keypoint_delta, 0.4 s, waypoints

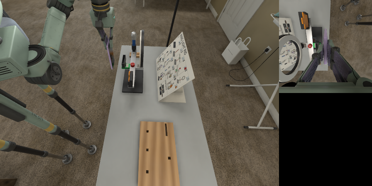R -140 371 516, -1 100 -1, -100 -1 3, 8. Base. Camera 1475, 1 84 54, 100 -2 0

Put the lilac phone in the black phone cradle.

R547504576493501502509501502 B500500500
